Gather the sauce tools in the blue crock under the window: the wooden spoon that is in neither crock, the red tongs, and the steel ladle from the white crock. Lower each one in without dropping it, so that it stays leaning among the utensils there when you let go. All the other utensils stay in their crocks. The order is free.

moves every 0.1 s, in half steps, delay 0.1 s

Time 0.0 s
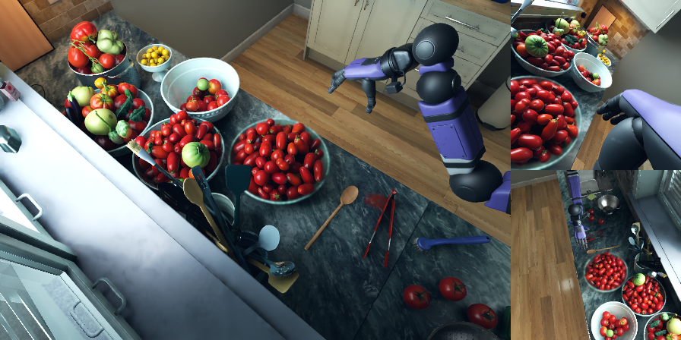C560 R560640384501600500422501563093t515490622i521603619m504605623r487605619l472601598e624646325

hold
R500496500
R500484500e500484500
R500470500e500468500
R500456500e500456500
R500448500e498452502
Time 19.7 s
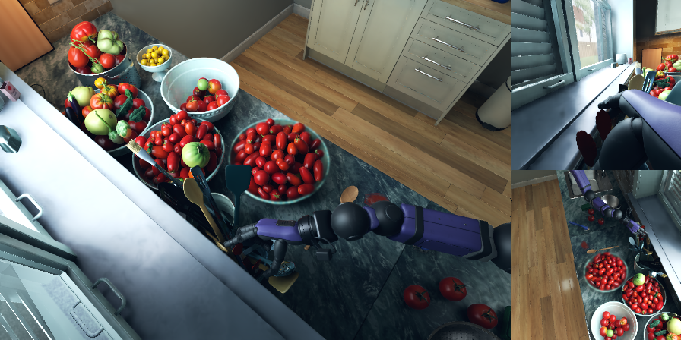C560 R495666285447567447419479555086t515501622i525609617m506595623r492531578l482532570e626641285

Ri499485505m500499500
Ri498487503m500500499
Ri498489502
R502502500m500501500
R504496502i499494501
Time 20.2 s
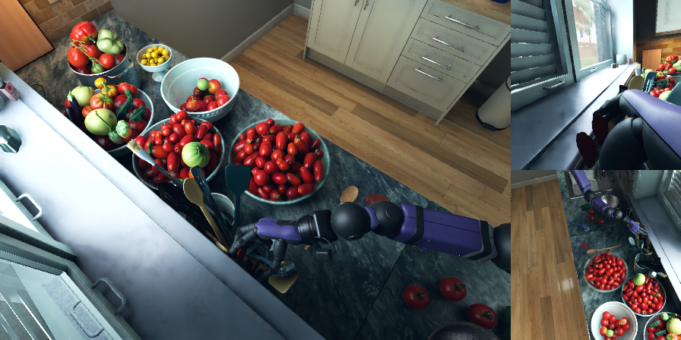C560 R495666285447567447419479555077t515501622i524592622m506593623r492531578l482533570e626641285

R509482507
R511472511i500498501
R518464514500502500500i501500500
R526462515i501501500
R540470517502502498500i500502500
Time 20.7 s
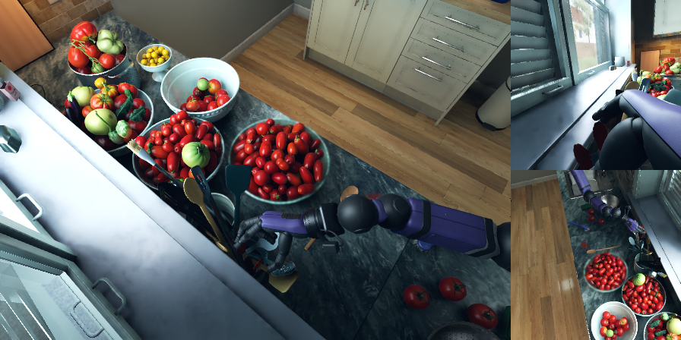C560 R498660287447567448419479555076t515501622i523589623m506594623r492531578l482533570e628642285

R553482522504502496500i500504499
R571504520505504493500i500504499
R585520520507506491500
R596536515509508489500
R598542513509508489500
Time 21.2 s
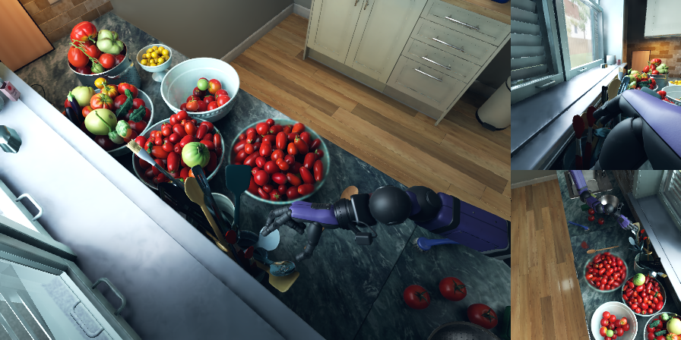C560 R516659293449572453421481558078t515501622i524593622m506594623r492531578l482533570e639649285

R598546511509508489500
R596546511509508491500
R597550507509508491500
R598550509509508489500
R588546508509506489500
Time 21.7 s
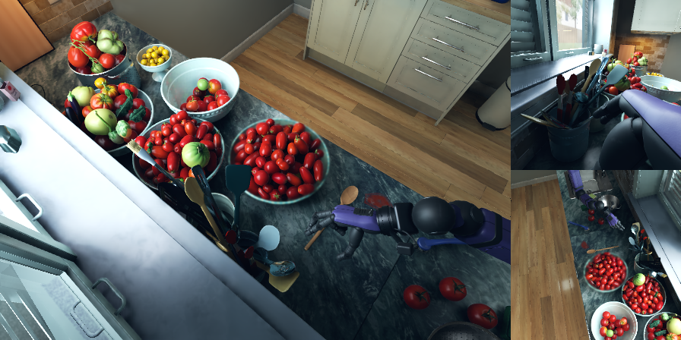C560 R542672296453580463423483562078t515501622i524594622m506594623r492531578l482533570e662658278

R575540507509506491500
R559532503507506493500
R541522503
R520512502502502498500
R508504501
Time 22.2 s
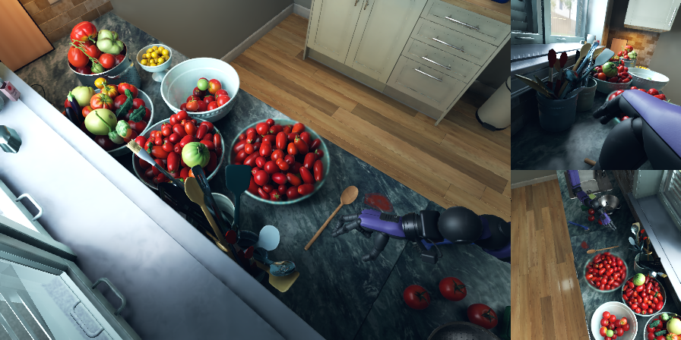C560 R559680298456585470425484565078t515501622i524594622m506594623r492531578l482533570e679660271

hold
hold
hold
B504500500
B513500500
B527500500
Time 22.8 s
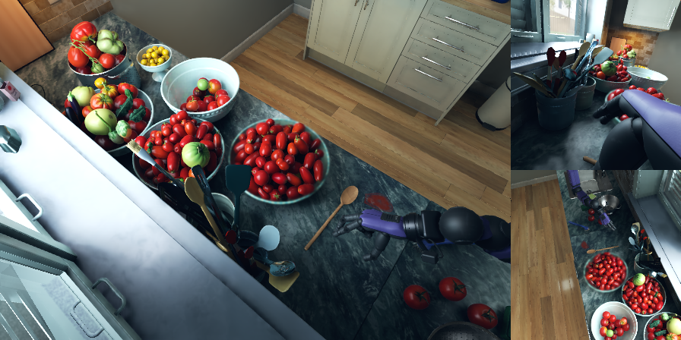C560 R559680298456585471426484565078t515501622i524594622m506594623r492531578l482533570e679660271

B540500500
B551500500
B558500500
B563500500
B565500499
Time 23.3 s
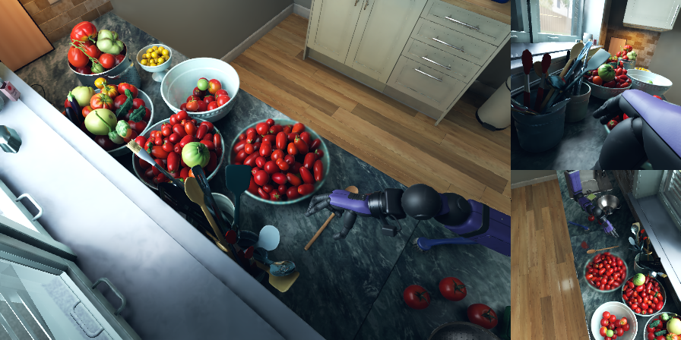C560 R540680314456585471426484565078t515501622i524594622m506594623r492531578l482533570e663660284

B564500499
B559500500
B551500500
B541500500
B529500500
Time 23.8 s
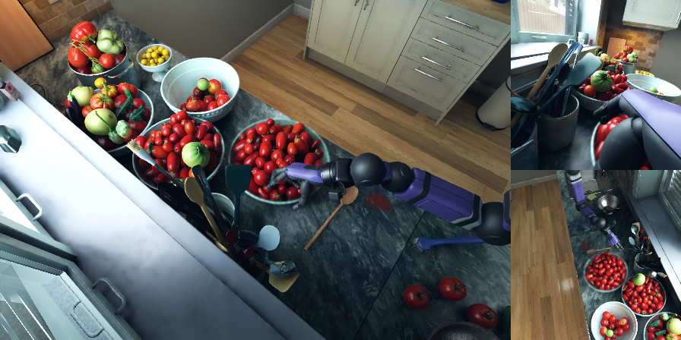C560 R515680333456585471426484565078t515501622i524594622m506594623r492531578l482533570e638660304

B515500500
hold
hold
hold
hold
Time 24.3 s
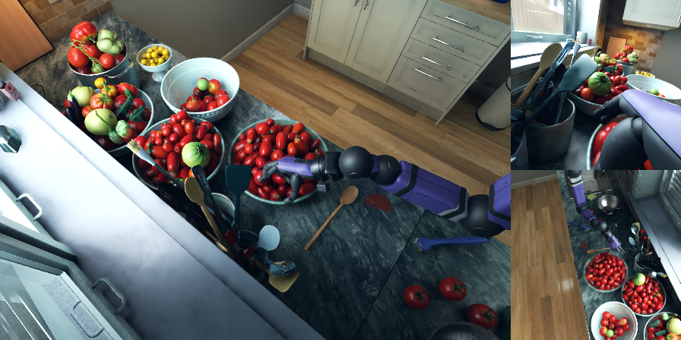C560 R511680337456585471426484565078t515501622i524594622m506594623r492531578l482533570e632660309

hold
R510504499502500498500t500504500i500496501m500496500
R524510497505502495500t500512500i500488501m500489500
R542520495509504491500i500488501m500489500
R558526493511504487500t500510500i500488500m500488500
R576534493514504482500t500506500i500490500m500488500
